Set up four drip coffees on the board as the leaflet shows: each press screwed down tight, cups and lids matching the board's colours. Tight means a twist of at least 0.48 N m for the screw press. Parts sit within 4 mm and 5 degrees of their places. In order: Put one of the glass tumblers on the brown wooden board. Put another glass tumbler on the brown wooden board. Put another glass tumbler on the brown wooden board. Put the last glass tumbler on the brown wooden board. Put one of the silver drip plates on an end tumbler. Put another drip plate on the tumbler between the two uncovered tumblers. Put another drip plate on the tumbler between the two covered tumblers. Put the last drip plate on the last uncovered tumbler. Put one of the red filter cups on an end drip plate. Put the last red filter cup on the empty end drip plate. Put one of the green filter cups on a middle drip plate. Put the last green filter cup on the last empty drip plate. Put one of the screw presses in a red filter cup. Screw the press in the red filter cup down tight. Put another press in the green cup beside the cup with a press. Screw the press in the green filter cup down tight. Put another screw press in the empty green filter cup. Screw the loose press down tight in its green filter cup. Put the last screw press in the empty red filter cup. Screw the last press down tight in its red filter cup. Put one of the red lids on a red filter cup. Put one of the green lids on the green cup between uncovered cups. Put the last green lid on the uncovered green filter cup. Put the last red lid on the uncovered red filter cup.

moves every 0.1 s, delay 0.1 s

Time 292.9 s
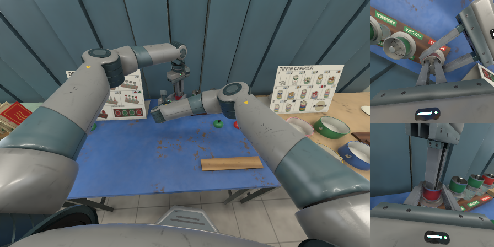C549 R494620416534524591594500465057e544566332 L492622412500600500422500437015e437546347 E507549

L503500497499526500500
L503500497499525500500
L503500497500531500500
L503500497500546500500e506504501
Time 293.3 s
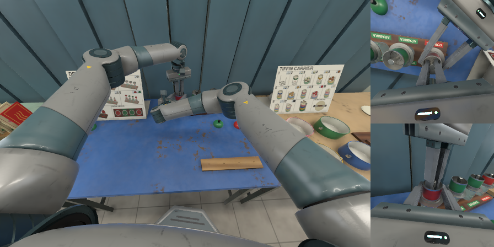C549 R493620416534524591594500465057e544566332 L492622413500600500407500463015e437546347 E507549

L502500497500561500500
L502500497499570500500
L502500497499566500500e506504500
L502500497500546500500
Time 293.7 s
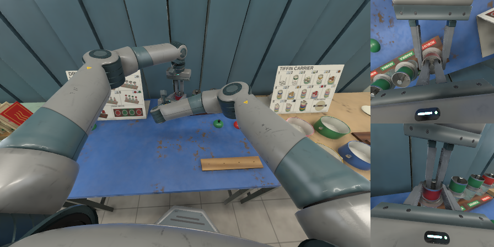C549 R493620416534524591594500466057e544566332 L492622413500600500404500529015e437547347 E507549

hold
hold
hold
hold
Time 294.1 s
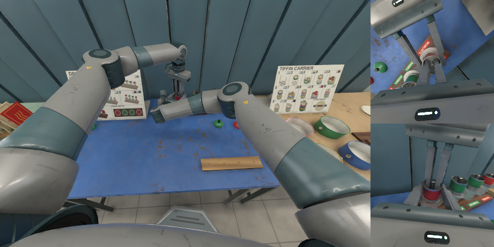C549 R493620416533524591594500466057e544566332 L492622412500600500418500557015e437546347 E507549

L501500497499500500510
L501500497500500500505
hold
hold
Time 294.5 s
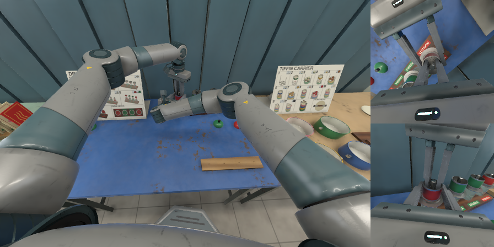C549 R493620416533524591594500466057e544566332 L492622412500600500418500557020e437546347 E507549

L501499499500492500500
L501498499499471500500
L501496499500449500500
L501496498500434500500e506499501
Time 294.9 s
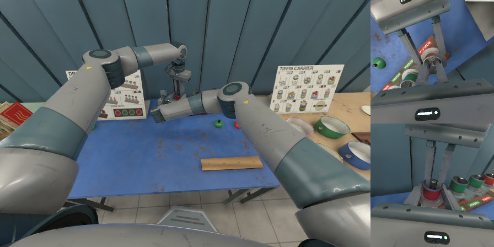C549 R493620416533524591594500466057e544565332 L492622412500600500409500542020e437546347 E507549

L501496498500428500500e505496500
L501498498500427500500
L501498498500426500500
L501500498500426501500e507500500
